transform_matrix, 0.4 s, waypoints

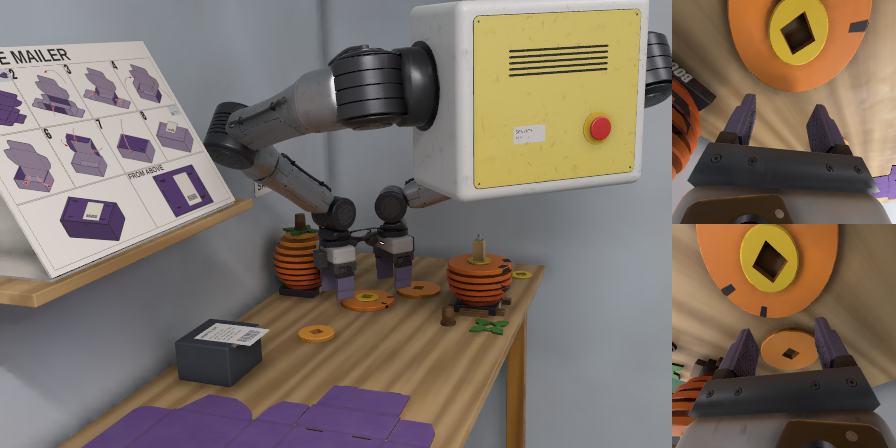R 531 19 46, 0 0 -100, 99 15 0, 70. L 509 160 47, 0 0 -100, -99 -15 0, 64. Base. Camera -1031 609 592, 93 -27 -24, -29 -95 -5
right matrix: -0.146 0.989 0.004 0.531 0.989 0.146 0.004 0.019 0.003 0.005 -1.000 0.046; gripper: 0.070
left matrix: 0.153 -0.988 -0.004 0.509 -0.988 -0.153 0.000 0.160 -0.001 0.004 -1.000 0.047; gripper: 0.064
base: 0.000 0.000 0.000

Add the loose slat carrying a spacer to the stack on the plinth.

right matrix: -0.145 0.989 0.004 0.531 0.989 0.145 0.004 0.018 0.003 0.004 -1.000 0.042
left matrix: 0.146 -0.989 0.000 0.509 -0.989 -0.146 0.002 0.161 -0.002 0.000 -1.000 0.042
